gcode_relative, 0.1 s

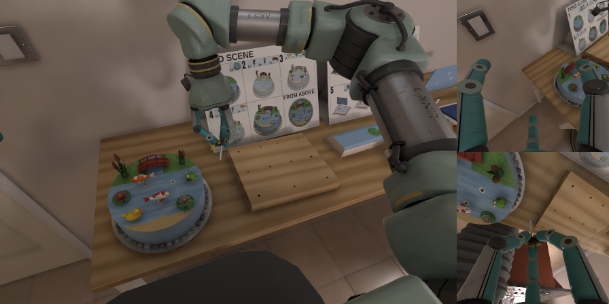R 470 -131 196, -22 -10 -97, -10 -99 12, 15, tips 0 -13 147, 13 8 146, -15 9 148. L 464 294 309, 76 -46 -47, -36 -89 28, 142, tips 0 82 147, 71 -41 147, -71 -41 147. Base. Head -19 46. Camera 102 -24 551, 65 -22 -72, -32 -95 0

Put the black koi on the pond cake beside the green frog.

T1 G91 G1 X0.0 Y9.2 Z0.4 A0.0 B0.4 C4.1 S0.4
